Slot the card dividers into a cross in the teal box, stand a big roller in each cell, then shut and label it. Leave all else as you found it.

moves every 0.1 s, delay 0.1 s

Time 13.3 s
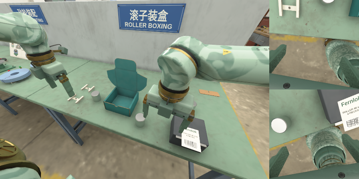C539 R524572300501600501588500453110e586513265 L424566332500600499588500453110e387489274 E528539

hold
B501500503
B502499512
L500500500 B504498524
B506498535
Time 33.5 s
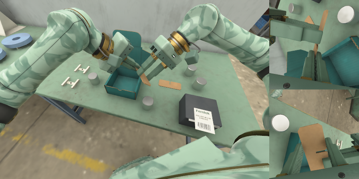C554 R508564315434571476433429476045e609549309 L502563325566571524433570477002e411555278 E480554

R500500499500500500517
hold
hold
hold
L500500499
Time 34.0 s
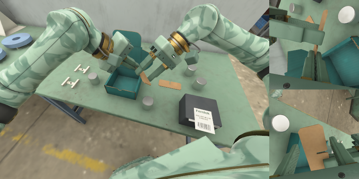C554 R508564315434571476433429476062e609549309 L502562325567571524433571476002e411555278 E480554

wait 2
R505494501
R511489504
R517492506503496498500
R523499509506491495500 L500500499499499500500
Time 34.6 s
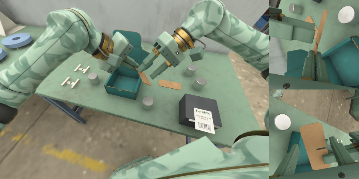C554 R512561317435572476433431473062e611547308 L502562325567571524433571476002e410555278 E480554

R529511512510485491500 L499500498496494499500
R533522515513480487500 L499500497491488499500
R536529517515476485500 L499500497485482498500
R538531518517474484500 L498501496481476497500
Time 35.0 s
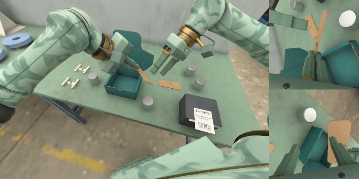C554 R526569323455586475435449444062e612543307 L502563324564573525441567456002e410552278 E480554

R539531519518474483500 L498501494479473497500
R539530520518474483500 L498501493478472497500
R538529520517474483500 L498501494478472497500
R535527520516476484500 L498501494478473497500
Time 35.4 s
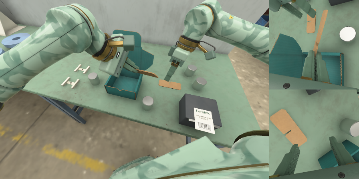C554 R542582332485598487455482413062e613540307 L501564322556578526471549418002e408545279 E480554

R527521516513481488500 L498501493478473497500e502484503
R519514510509487492500 L498501493478472497500
R510507505505494495500 L499501493479473497500
R503502502502498498500 L499501493480474497500
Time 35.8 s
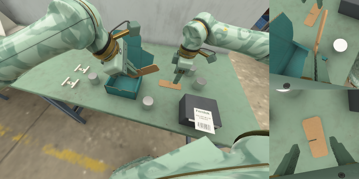C554 R551589337500600499472499404062e615540305 L500565319549584521515515402002e409537280 E480554

L498501495483479498500
L499500496488485499500
L500500497494492499500
hold
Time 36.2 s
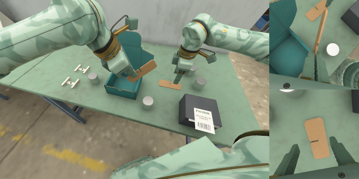C554 R551589338500600500473500404062e615540305 L500565317547586517534500406002e409533280 E480554

hold
R500499499
R500499499
hold
hold
R500499499
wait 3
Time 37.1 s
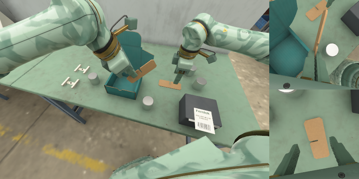C554 R551589337500600500473500404062e615540305 L500565317547586517534500406002e409533280 E480554

R501507497500500500496
R502516495500499500500
R502521494
R502523495
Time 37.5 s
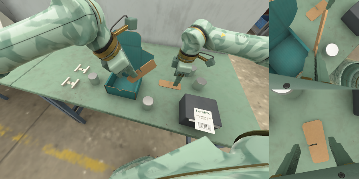C554 R551595336500600500473500404058e616541304 L500565317547586517534500406002e409533280 E480554

R501520496
R500515498
R500508499
hold
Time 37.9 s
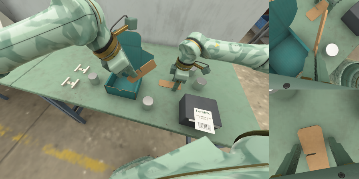C554 R551601335500600500473500404058e616544304 L500565317547586517534500406002e409533280 E480554

hold
hold
R500501500500499500483
hold
hold
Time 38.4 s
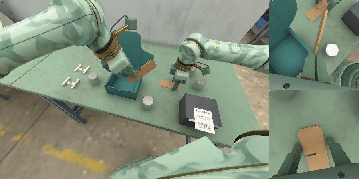C554 R552601335500600501474501403045e616543303 L500565317547586517534500406002e409533280 E480554

R500500499
R500500499499500500494
hold
hold
R500492499
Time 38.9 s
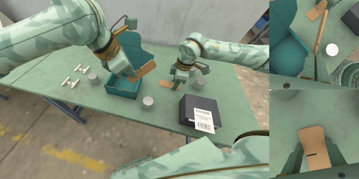C554 R552601335500600500474500403045e616543303 L500565317547586517534500406002e409533280 E480554

R499483499
R497474498499502501500
R495466497497503503500
R492458496495505504500
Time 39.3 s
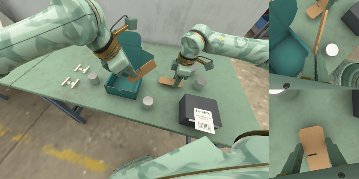C554 R550591334498600498472498404045e616541304 L500565317547586517534500406002e409533280 E480554

R489451494494507505500
R486445493493508507500
R484442492492509508500
R483441491490509508500
